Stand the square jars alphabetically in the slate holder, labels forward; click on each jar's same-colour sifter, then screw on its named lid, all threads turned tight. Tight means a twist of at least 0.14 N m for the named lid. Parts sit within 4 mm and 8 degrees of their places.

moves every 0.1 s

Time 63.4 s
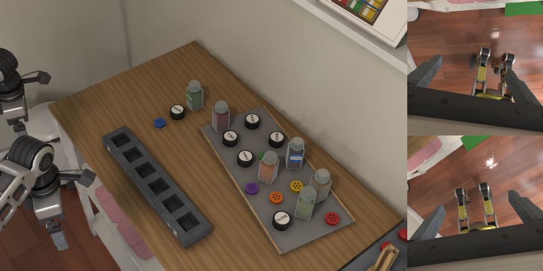C548 R425723384500600500533500406110e391685323 L386734460500600500533500406110e318694478

hold
R500498500 L500498500
R500492500e500492500 L500492500e500492500
R500484500e500483500 L500484500e500483500
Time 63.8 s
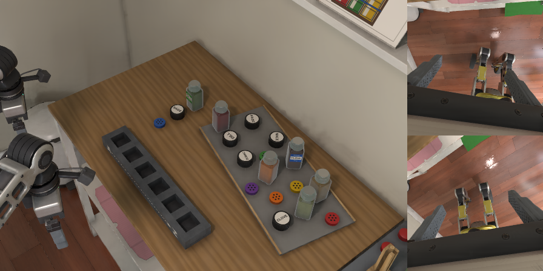C548 R425720384500600500533500406110e391684323 L386731460500600500533500406110e318693478

R500478500e500478500 L500477500e500478500
R500474500e500478502 L500473500e501477499
R500474500e500479502 L500474500e501477498
R500478500e500479501 L500478500e500479499
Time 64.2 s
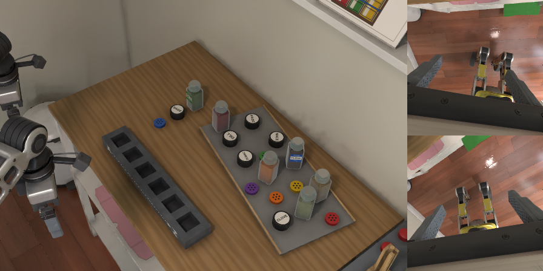C548 R425710384500600500533500406110e391674323 L386720460500600500533500406110e319683478

R500480500e500480500 L500481500e500480500
R500480500e500480500 L500481500e500480500
R500480500e500480500 L500480500e500480500
R500481500e500480500 L500480500e500480501
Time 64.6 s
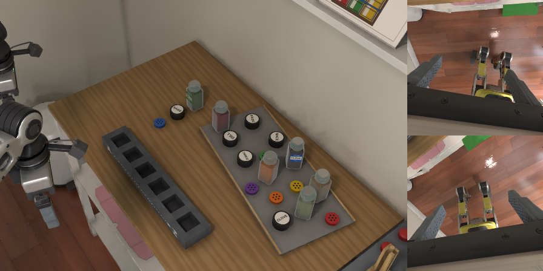C548 R425701384500600500533500406110e391666323 L386712460500600500533500406110e318674478

R500482500e500480499 L500482500e500480501
R500485500e501480498 L500486500e499481502
Re501487498 L500493500e499488502
hold
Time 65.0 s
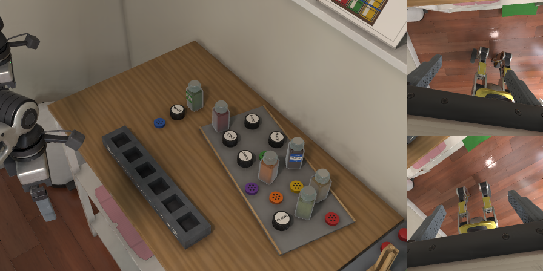C548 R425696384500600500533500406110e391658323 L386707460500600500533500406110e318667478

hold
L500499500
hold
R500499500
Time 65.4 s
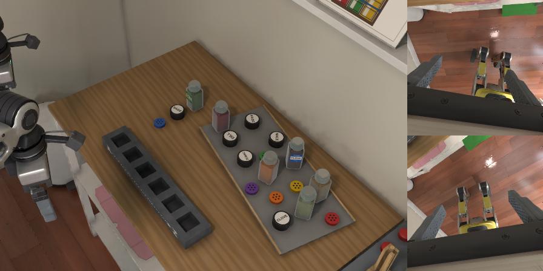C548 R425696384500600500533500406110e391658323 L386707460500600500533500406110e318667478

B502500504
B506500512
B511500523
B516501533
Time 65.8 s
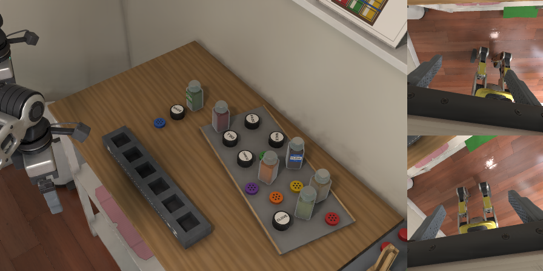C548 R427696390500600500537500407110e395658326 L385707463500600500537500407110e317667479

R500500501 L500500501 B521501543
B525501552
B528501560
R500500501 B531502566
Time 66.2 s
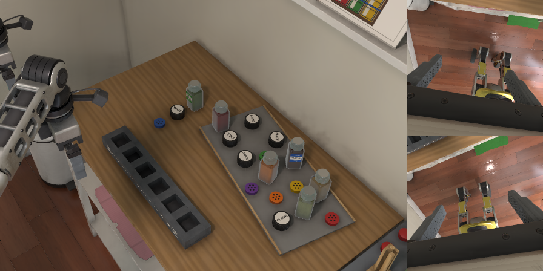C548 R433696411500600500552500414110e411658341 L380707476500600500552500414110e310667480

L499500501 B534502572
B537503576
B538503579
R500500501 B539503581
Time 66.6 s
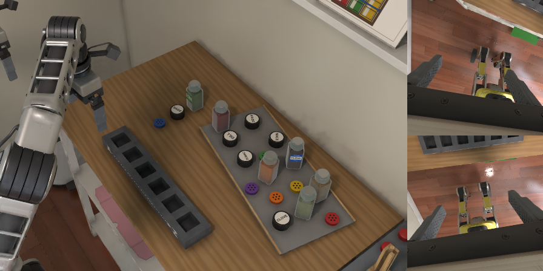C548 R436696438500600500568500426110e429658368 L370707491500600500568500426110e300667481

B539503581
B538503580
B537503578
B535502574
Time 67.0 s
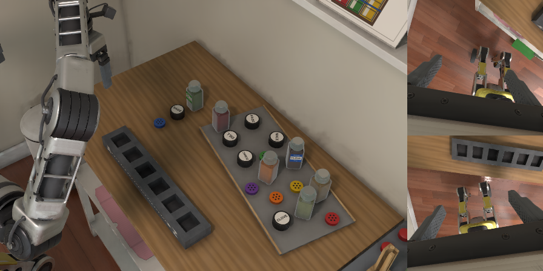C548 R431696473500600500585500447110e442658400 L353707507500600500585500447110e290667480

B532502568
B529502561
L500500499 B526501554
B522501546
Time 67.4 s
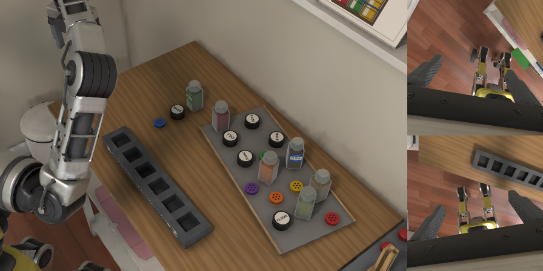C548 R422696495500600500593500463110e446658427 L340707515500600500593500463110e282667477

R501500499 B517501537
B512500527
L500499500 B508500516
R502499499 L502499500
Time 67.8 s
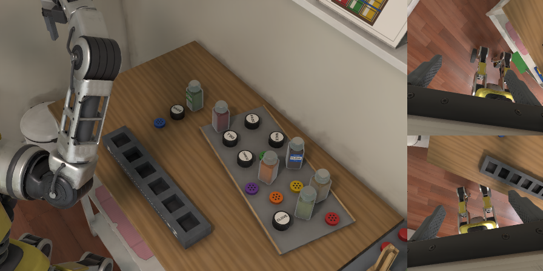C548 R418696503500600500595500469110e447658439 L335707518500600500595500469110e279667475

hold
R500500499
hold
hold
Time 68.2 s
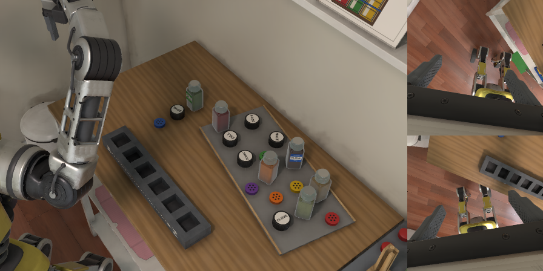C548 R418696503500600500595500469110e447658439 L335707518500600500595500469110e279667475

R502501500
R511505498500502500500e514505499
R523510496501503500500e529511498
R537516494502506499500e538514491
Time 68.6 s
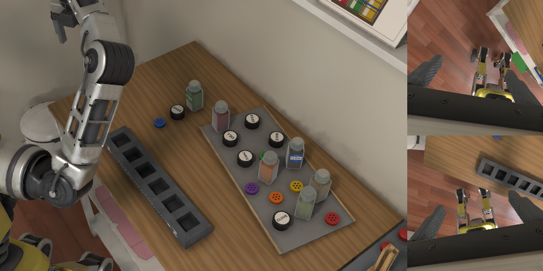C548 R425699502500600501594500466110e453660438 L335707518500600500595500469110e279667475

R547520493503508499500e539515484
R554523492503511499500e542520481
R559525491503513498500e541524479
R561526491504514497500e540528479
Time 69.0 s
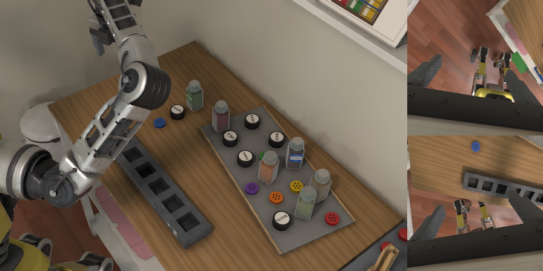C548 R449709498503600506587500450110e471669431 L335707518500600500595500469110e279667475

R561525490504515497500e536528478
R560525490504516497500e532530479
R561525491504517496460
R561525491504518495460e524531481
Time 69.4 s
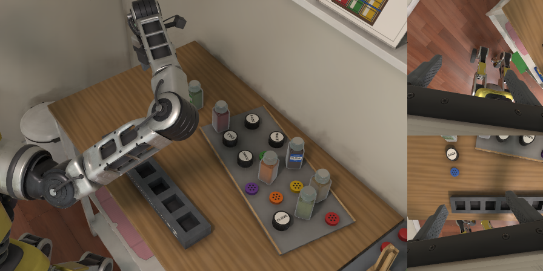C548 R475720495510599511572500431086e485681422 L335707518500600500595500469110e279667475

R561525490504519495460e521531482
R561526490504519495489e516527483
R562525490503519495500e514527486
R562525490503519494500
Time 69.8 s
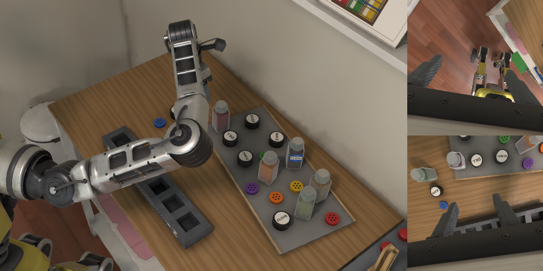C548 R501731490520597512550500413060e493694414 L335707518500600500595500469110e279667475

R562525490503518494500
R561525489502518494500e507521494
R561524489502518494500
R562525489502517494500
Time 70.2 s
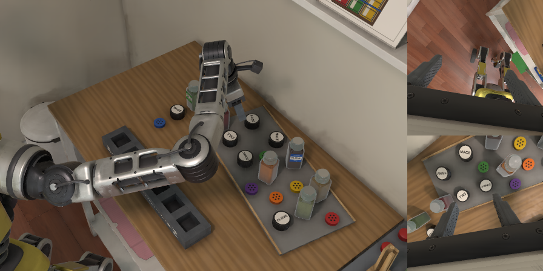C548 R527742485530595508525500403060e496703412 L335707518500600500595500469110e279667475

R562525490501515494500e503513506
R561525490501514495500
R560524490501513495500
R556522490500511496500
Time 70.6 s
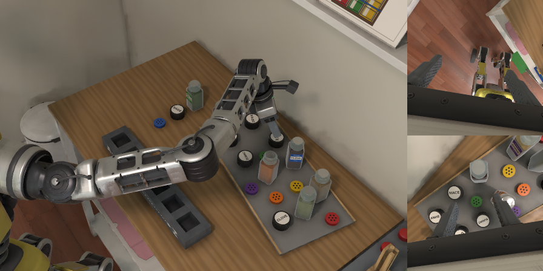C548 R553753480537593502505500400060e497707416 L335707518500600500595500469110e279667475

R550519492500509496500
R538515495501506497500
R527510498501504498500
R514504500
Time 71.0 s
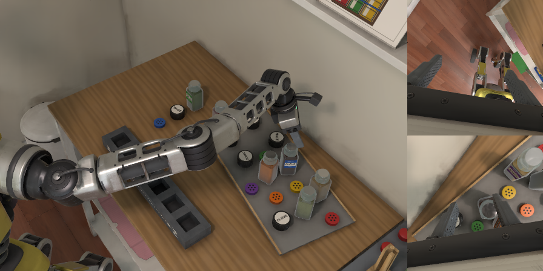C548 R567759478540592498497500400060e496710426 L335707518500600500595500469110e279667475

R505501502500500499500
hold
hold
R494493495500498504500
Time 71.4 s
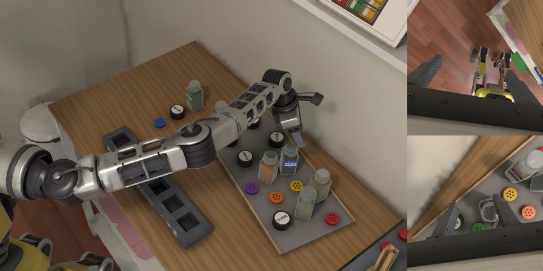C548 R568759478540592498497500400060e496710428 L335707518500600500595500469110e279667475

R488489489501496508500
R486497487501495509500
R488508488500496508500
R493509493500498506500
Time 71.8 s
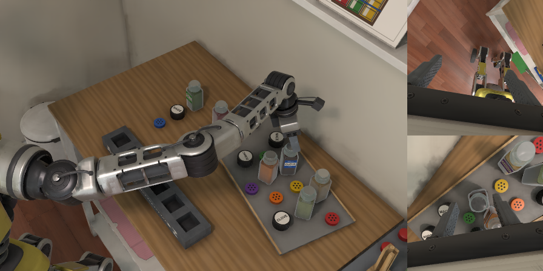C548 R563759473529596501503500400060e497710421 L335707518500600500595500469110e279667475

hold
hold
R499500500
hold
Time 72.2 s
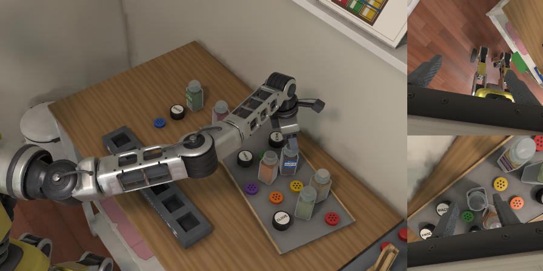C548 R563759473527596501503501400060e497710421 L335707518500600500595500469110e279667475

hold
R500511500499501500500
R500523499
R500533499500501500500
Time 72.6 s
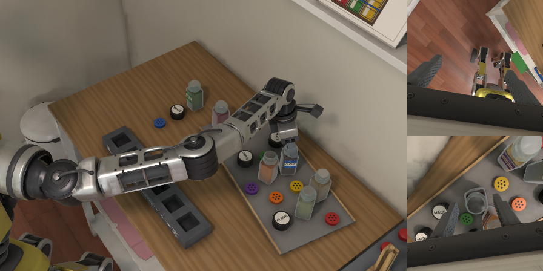C548 R562764472527596500502500400060e497712421 L335707518500600500595500469110e279667475

R500536499
R500528500
R500516500500500500460
R500506500500500500460
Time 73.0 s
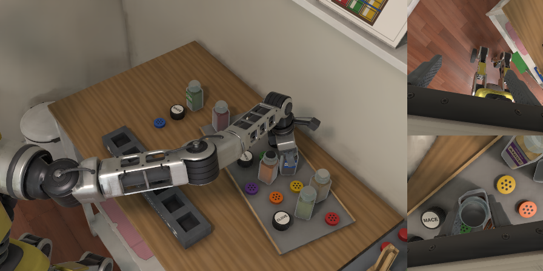C548 R563775472528596500501500400043e498716420 L335707518500600500595500469110e279667475

R500501500500500500460
R500501500500500500490
R500501500500500500490
R500501500500500500490
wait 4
R500489500
R500475500
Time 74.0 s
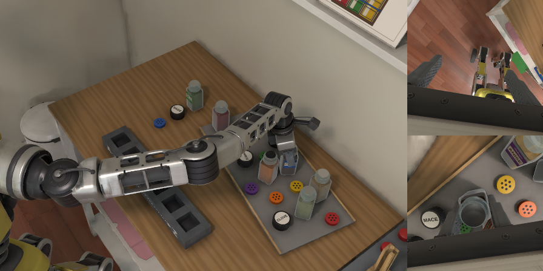C548 R563774472528596500501500400043e498716420 L335707518500600500595500469110e279667475

R500459500e498483501
R498448500
R493441501500501500500
R485444502500502500500
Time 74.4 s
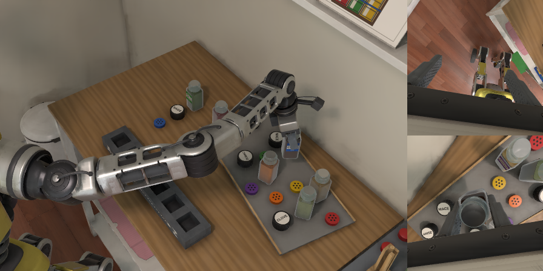C548 R562757472528596501501500400043e497708420 L335707518500600500595500469110e279667475

R469462503500505500500
R453483503499508500500
R444499503499512500500
R439507504500514500500
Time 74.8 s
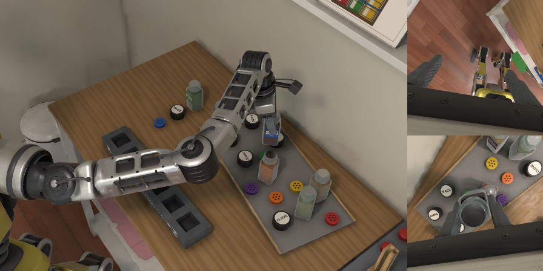C548 R544744474528596497490500401043e497706412 L335707518500600500595500469110e279667475

R436511504500516501500
R435512504500517501500e500501495
R434512504500518501500e499496501
R434511503500519501500e499495506
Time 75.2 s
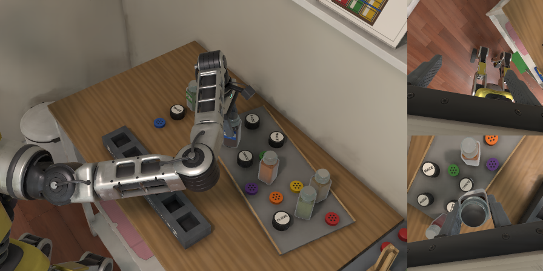C548 R517748475527596491466500406043e497707409 L335707518500600500595500469110e279667475

R434511504500520501500e498492513
R434512504500520501500
R434512504500519501500
R434512504500518501500
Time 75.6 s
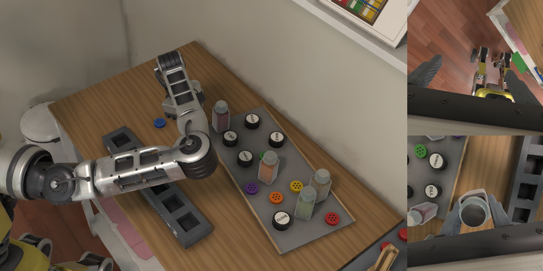C548 R489753477523596484441501419043e496703416 L335707518500600500595500469110e279667475

R434512504500517501500e492485530
R434512505500516501500e489483533
R437512504500514501500e487486535
R443512504500511501500e486490535
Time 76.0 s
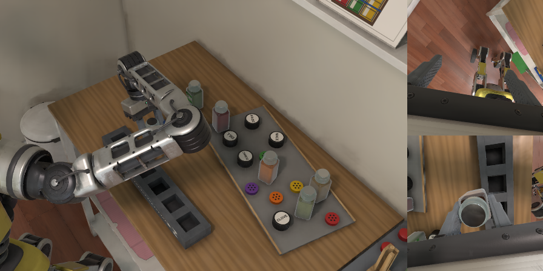C548 R463757478519596479424501434043e491697430 L335707518500600500595500469110e279667475

R455513503500508501500e487493529
R468515502500505502500e490498522
R482511500500503502500
R493505500
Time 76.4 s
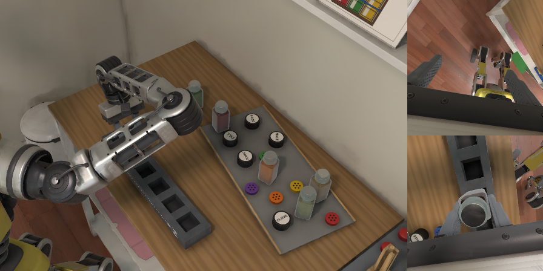C548 R449763479517596478419500441043e487695439 L335707518500600500595500469110e279667475

hold
hold
R500505501
R499510501
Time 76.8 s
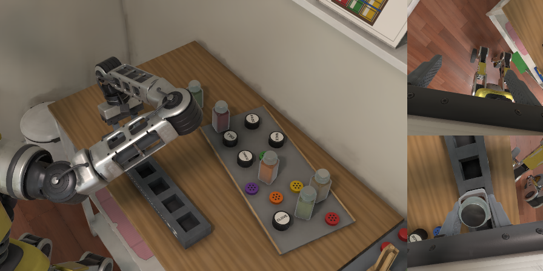C548 R448764479516596478419500441043e487696440 L335707518500600500595500469110e279667475

R499513501
R500515500
R500517500
R500517500
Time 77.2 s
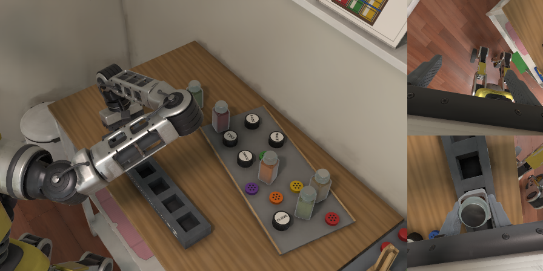C548 R448770480516596478419500441043e487699442 L335707518500600500595500469110e279667475

R500513500
R500508500
R500504500
hold
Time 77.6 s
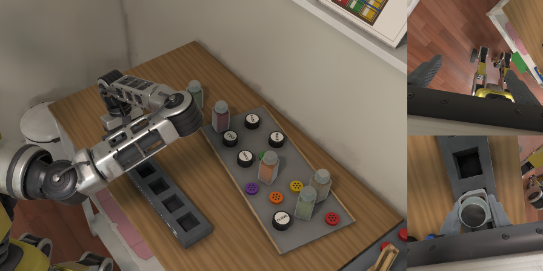C548 R448774480516596478419500441043e488700443 L335707518500600500595500469110e279667475

hold
R500501500500500500511
hold
hold
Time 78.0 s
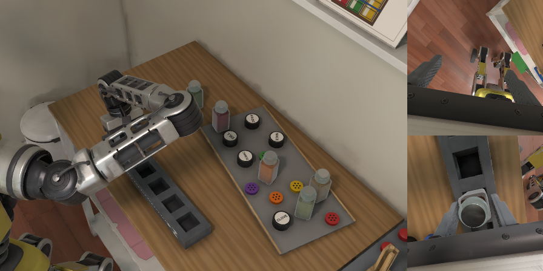C548 R448775480516596478419500441054e488701443 L335707518500600500595500469110e279667475

hold
R500493500
R500480500
R501465501e498484491
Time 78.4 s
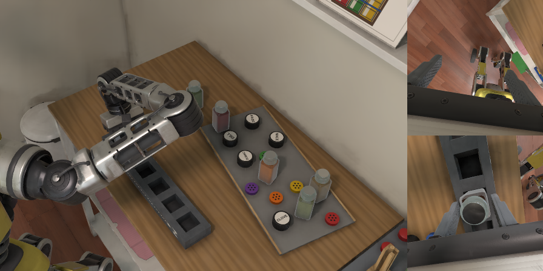C548 R448771480516596478419500441054e488699442 L335707518500600500595500469110e279667475

R503452504e496480490
R511454516502500501500e497484491
R524466534505500504500
R535484548508501507500
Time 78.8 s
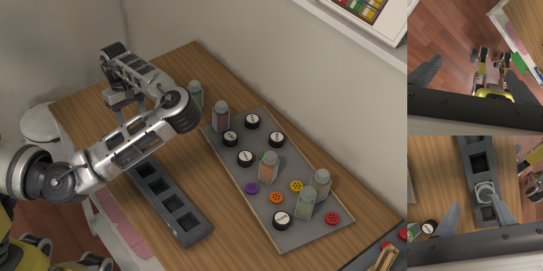C548 R453753487514597482419500441054e487693438 L335707518500600500595500469110e279667475

R539499555511501508500
R541507557513501509506
R541509558515501509500e501514510
R541510558516502509500e498513514
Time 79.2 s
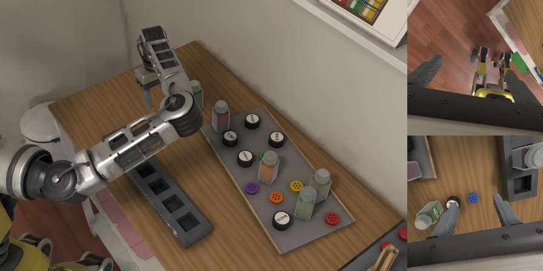C548 R470754511500600499418499443060e488699441 L335707518500600500595500469110e279667475

R541509559515502509500
R539509556514501508500
R535509550511501506500
R529510541509501504500
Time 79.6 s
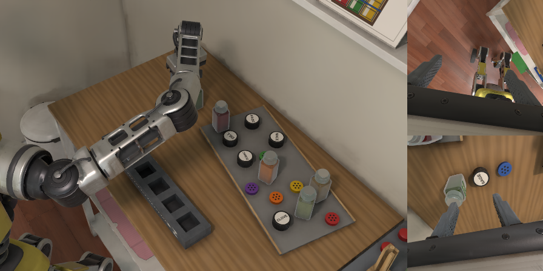C548 R486757534487598517417499444060e483706453 L335707518500600500595500469110e279667475

R521513530506501503500
R513513519
R506508509
R501502503501500499500
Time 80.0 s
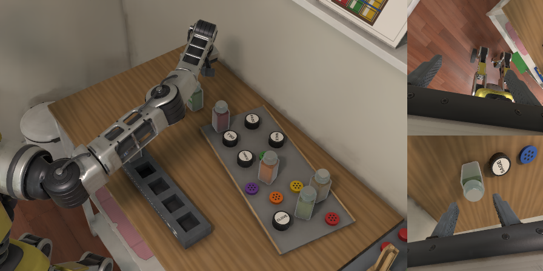C548 R492761542484596522417499445060e477712462 L335707518500600500595500469110e279667475

hold
hold
R501512500
R500523499500499500500
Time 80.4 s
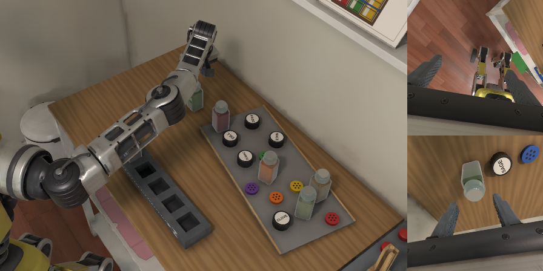C548 R492762542485596523416500445060e478712462 L335707518500600500595500469110e279667475

R500534499
R500536500
R499528500
R500515500501500500460
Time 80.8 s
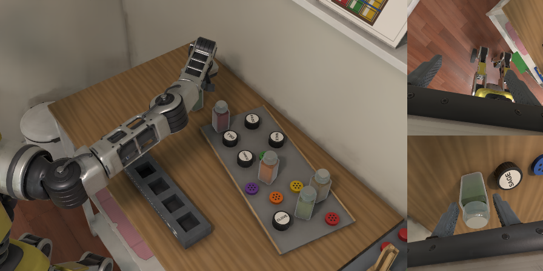C548 R492775542485596522417500444060e479719461 L335707518500600500595500469110e279667475

R500506500501500500460
R500502500500500500460
R500502501499500500490
R500502500500500500490
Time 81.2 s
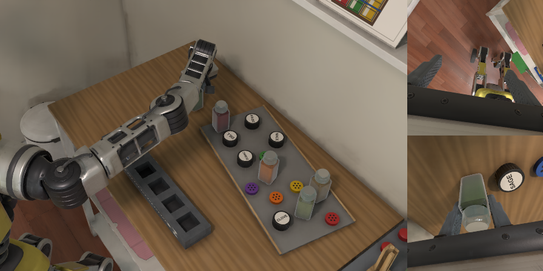C548 R492777542485596523417500444043e479719461 L335707518500600500595500469110e279667475

R500502500500500500490
hold
hold
hold
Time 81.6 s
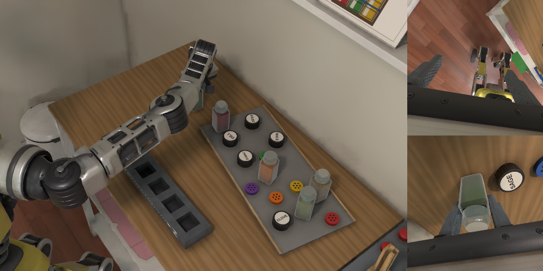C548 R492777542485596523417500444043e479719461 L335707518500600500595500469110e279667475

hold
hold
R500490497
R501478490
R501467475
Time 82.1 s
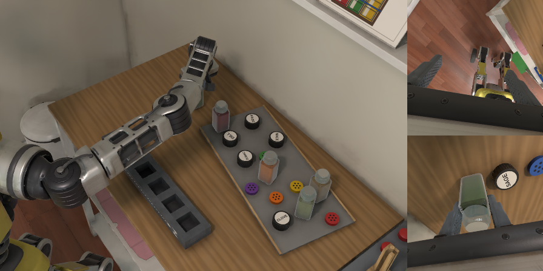C548 R492772539485596523417500444043e481717459 L335707518500600500595500469110e279667475

R500467459e529476452
R497475446500499500500e531482441
R493484439e527490436
R487490436
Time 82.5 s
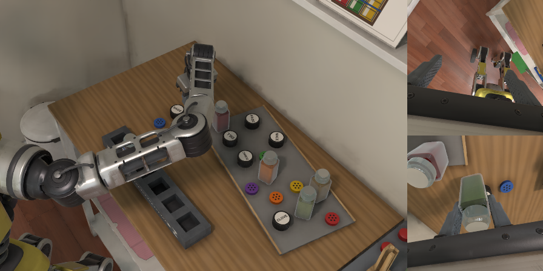C548 R491762516486596523417501444043e493709435 L335707518500600500595500469110e279667475

R482494435499499501500
R475496436
R470497438500498501500
R464497441
